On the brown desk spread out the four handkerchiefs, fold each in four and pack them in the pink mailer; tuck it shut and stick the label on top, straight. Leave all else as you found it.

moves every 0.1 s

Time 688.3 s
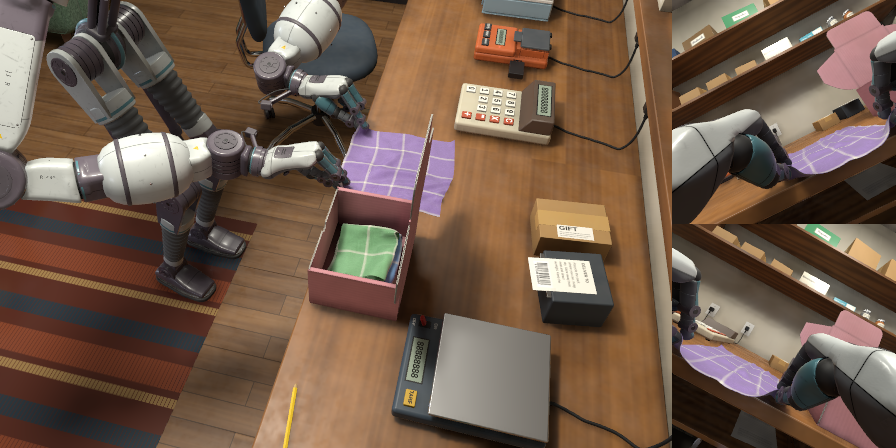C548 R500739491572569492567428482000t522552654i526571656m509554582e335705462 L512741542565569468433572518000t521447653i528431656m509444578e513680656

Rm500501497
Rm500501498
hold
Rm500501499
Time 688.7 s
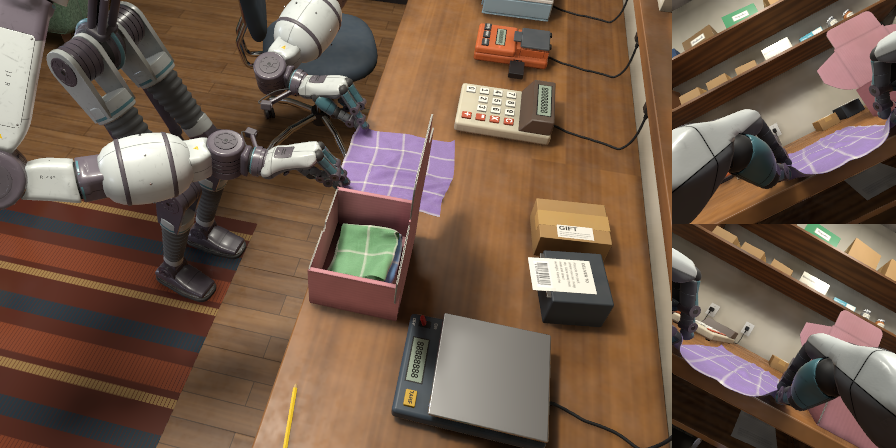C548 R500739491572569492567428482000t522552654i526571656m509556579e335705462 L512741542565569468433572518000t521447653i528431656m509444578e513680656

hold
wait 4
R500497500 L500497501500501500500
R500493501500501501500 L501493501
R500486503 L503486502500502501500e506488506
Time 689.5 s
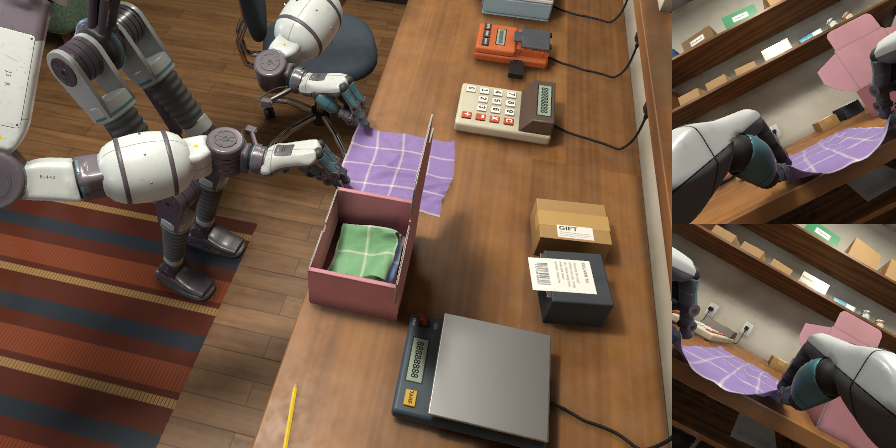C548 R500737491571570492568429482000t522552654i526571656m509556579e336704461 L512739542565569468433572519000t521447653i528431656m509444578e513680657

R501480504500501501500 L505480502e508483509
R501475505500501502500 L508475503500502502500e508479513
R501472506500501502500 L509473503501503502500e508478516
R501472508500501502500 L510473504501504502500e508476517
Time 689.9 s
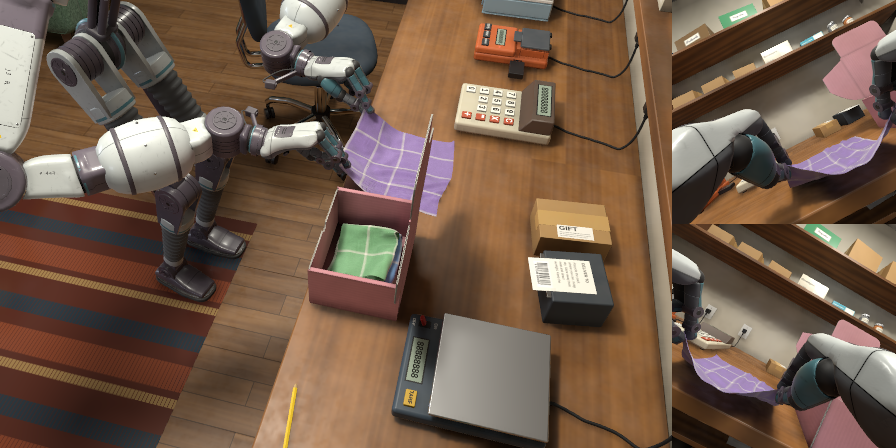C548 R500727494570571491569430481000t522552654i526571656m509556579e339701455 L516728543562571466432570522000t521447653i528431656m509444578e517671662

R502473509500501502500 L511473504500504502500e507475518
R502473509500502503500 L514473503501506502500e506470522
R501475510500503503500 L515474503501509503500e504466527
R501475511500503503500 L518474504501510503500e503463530
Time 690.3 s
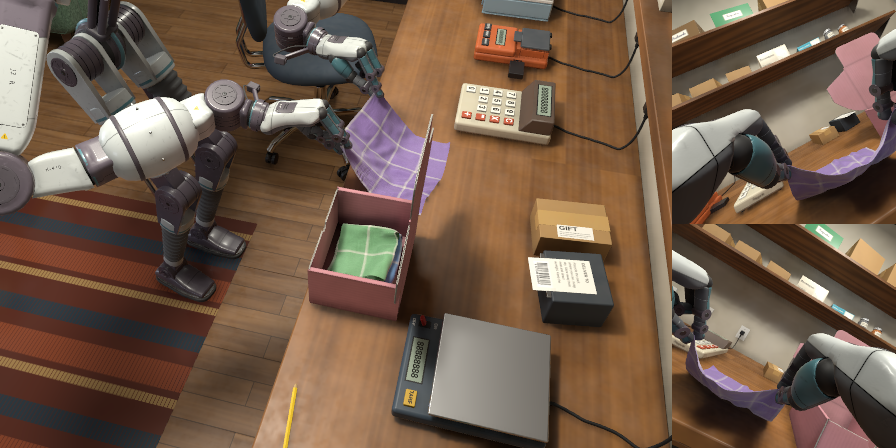C548 R501716498566574489571433478000t522552654i526571656m509556579e344699451 L521717544556573461432567530000t520447653i528431656m509444578e519659671

R501475513501503503500 L519475504501510503500e500463531
R501475514501503503500 L520475503501510503500e498463530
R501476514500503504500 L521475503501511503500e496463529
R501478515500503504500 L522477502502511503500
